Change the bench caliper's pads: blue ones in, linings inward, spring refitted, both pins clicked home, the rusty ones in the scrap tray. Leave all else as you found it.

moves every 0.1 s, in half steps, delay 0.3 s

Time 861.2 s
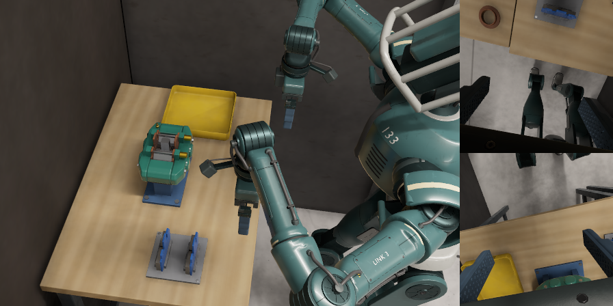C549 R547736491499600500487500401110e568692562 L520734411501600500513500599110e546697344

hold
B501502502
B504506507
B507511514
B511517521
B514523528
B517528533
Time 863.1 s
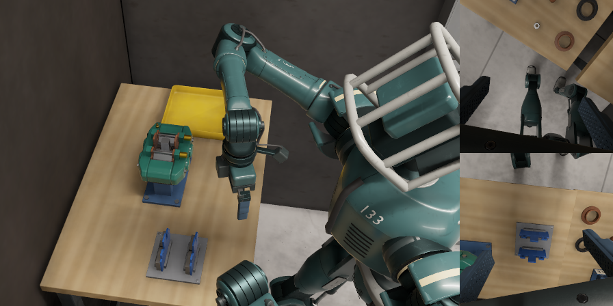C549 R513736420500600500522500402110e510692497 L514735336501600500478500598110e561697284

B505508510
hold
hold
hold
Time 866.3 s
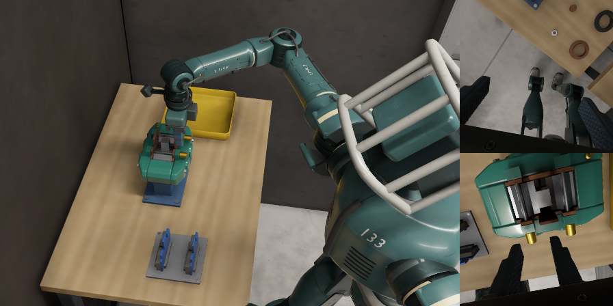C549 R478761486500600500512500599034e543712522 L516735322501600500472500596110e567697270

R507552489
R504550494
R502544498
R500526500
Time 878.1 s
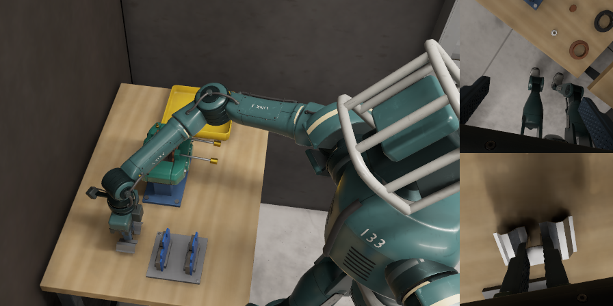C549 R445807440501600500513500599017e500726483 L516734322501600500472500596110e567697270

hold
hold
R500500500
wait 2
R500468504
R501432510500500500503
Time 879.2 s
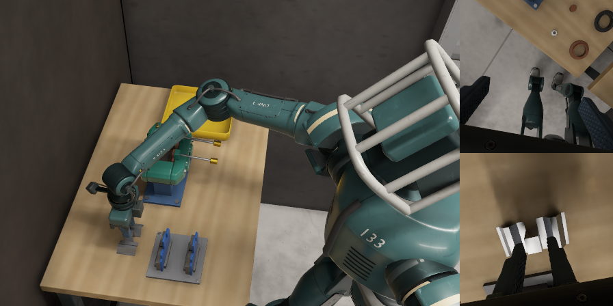C549 R445800441500600500513500599030e501724485 L516735322501600500472500596110e567697270

R526408584
R524416593
R527432602
R529446610
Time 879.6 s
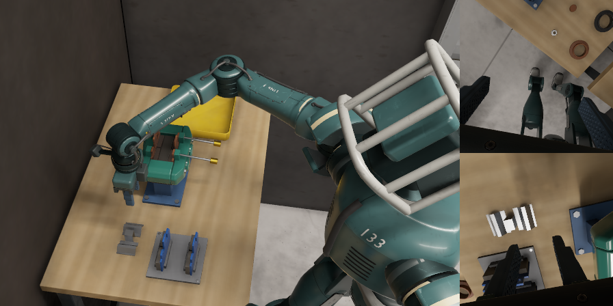C549 R449777455500600500513500599040e508715497 L516735322501600500472500596110e567697270

R530460616
R528472614
R522496591
R516522563
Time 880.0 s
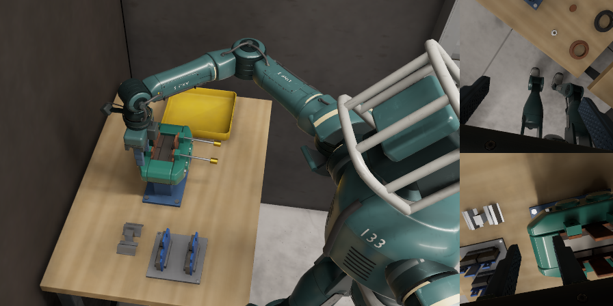C549 R455764476500600500513500599040e520711509 L516735322501600500472500596110e567697270

R508542532
R503550512502500500460
R500534500
hold
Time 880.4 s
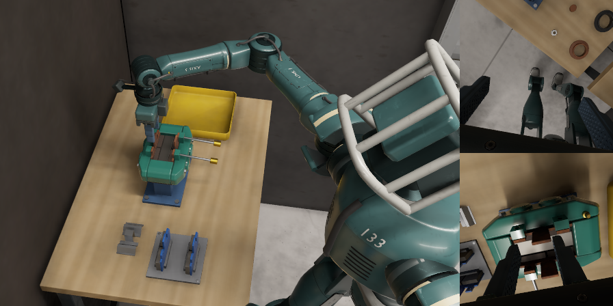C549 R459765493500600500513500599040e530711516 L516734322501600500472500596110e567697270

hold
hold
hold
R500472498
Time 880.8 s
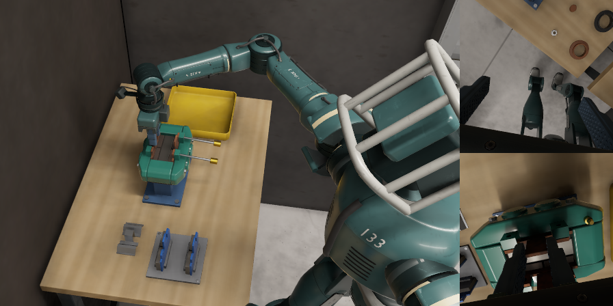C549 R459770494500600500513500599026e530712516 L516734322501600500472500596110e567697270

R500440498
R500408500e498482498
R501398508500500502500e500480498
R505424548501500508500
R512464591501500514500
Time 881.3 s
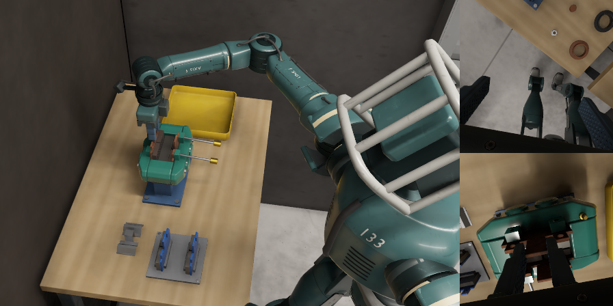C549 R459763494500600501513499599026e530712516 L516734322501600500472500596110e567697270

R516494621501500520500
R516506627503500522500
R518516625503500522500
R518528619503500522500e561514518
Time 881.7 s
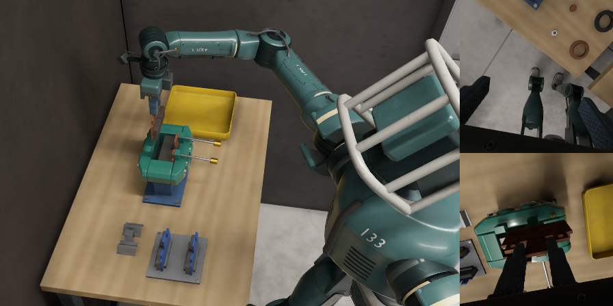C549 R461750506493600501513500599025e535710518 L516735322501600500472500596110e567697270

R519550611503500522500e559518514 Le500504500
R518572597503500522500
R519590579503500522500
R520598567503500520500
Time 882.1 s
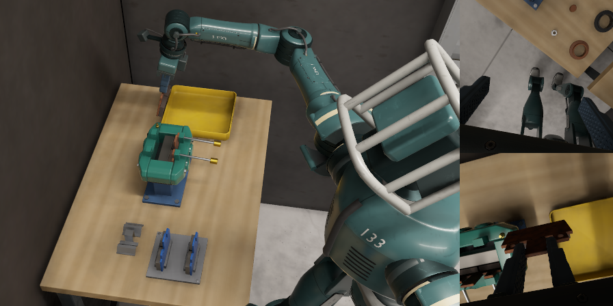C549 R464756532477597503513500599025e549712524 L516735322501600500472500596110e567697270

R517588551503500518500e528510502
R513570539503500514500e514510501
R507540520e508508499
R505514508500500504500e500502502
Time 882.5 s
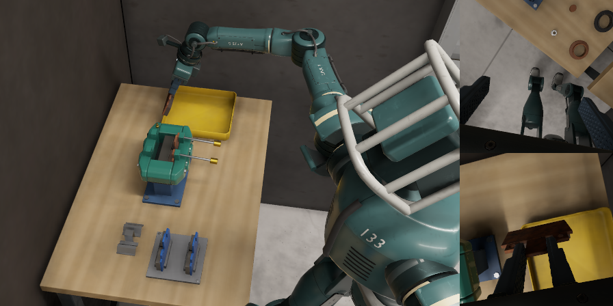C549 R468774548463593505513500599025e559714525 L516734322501600500472500596110e567698270

R500498498500500502500
hold
hold
R500528498500500500506
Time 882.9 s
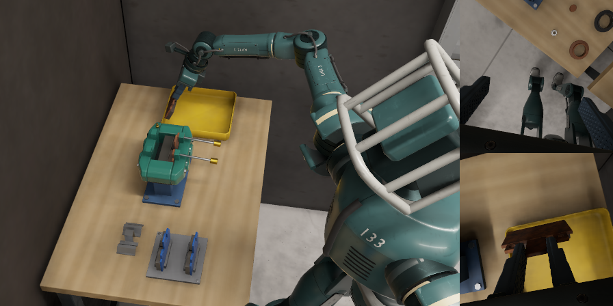C549 R470782552458591506513500599025e561715526 L516735322501600500472500596110e567698270

R502556496
R504560496
R508544497
R522530497
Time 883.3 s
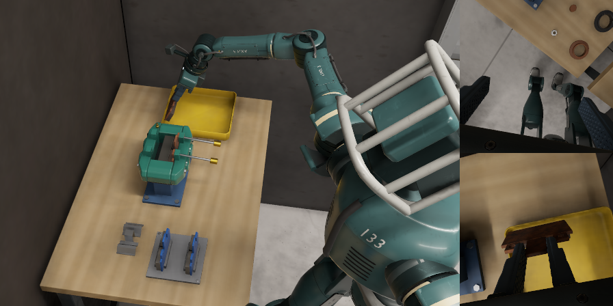C549 R470786552458591506513500599026e561715526 L516734322501600500472500596110e567698270

R538524495e530506502
R546528493e534508504
R544536495
R538542495
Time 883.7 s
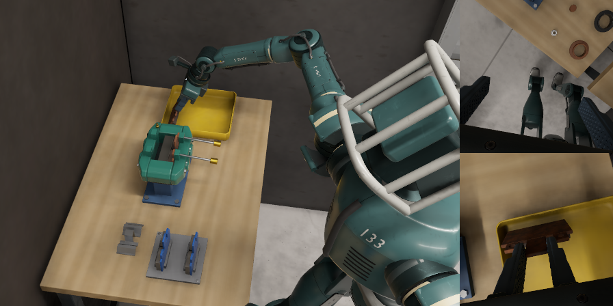C549 R472794551457590506513500599026e559715525 L516734322501600500472500596110e567698270

R532544498
R526548498
R520546499502500498512
R510530499
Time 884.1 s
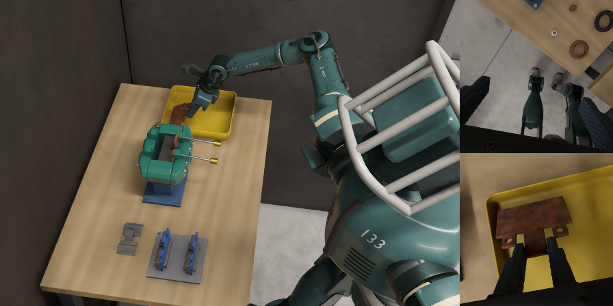C549 R480801550457590505513500599026e566716526 L516735322501600500472500596110e567698270

hold
hold
hold
hold
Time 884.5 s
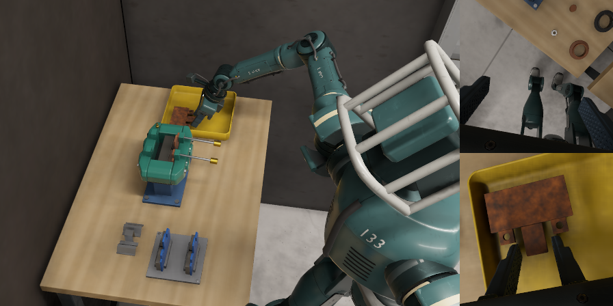C549 R484809549458590506513500599038e565716526 L516735322501600500472500596110e567698270

R500468496498500494500e512500501
R501432488497500488500e528490500
R498404472497500484500e528484500
R493394452497500482500e516482501
R486396433499500480500
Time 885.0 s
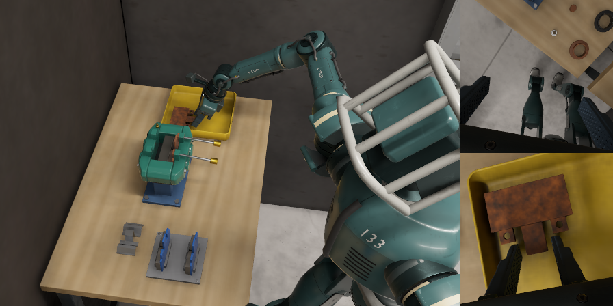C549 R484807549459591505513500599038e566716526 L516735322501600500472500596110e567698270

R484404417499500480503
R482412405497500480500
R481418399497500480500
R479432391497500480500
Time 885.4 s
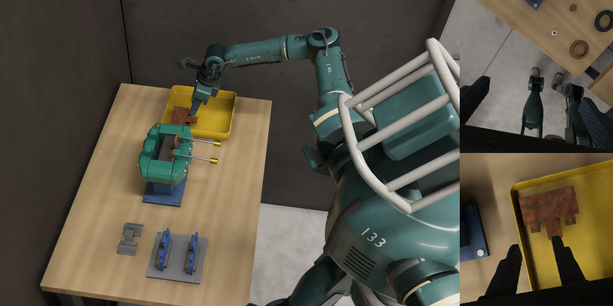C549 R483785540471596504513500599038e570713526 L516735322501600500472500596110e567697270

R476446383497500478500
R476460377497500478500
R478474379497500480500
R483498401497500486500
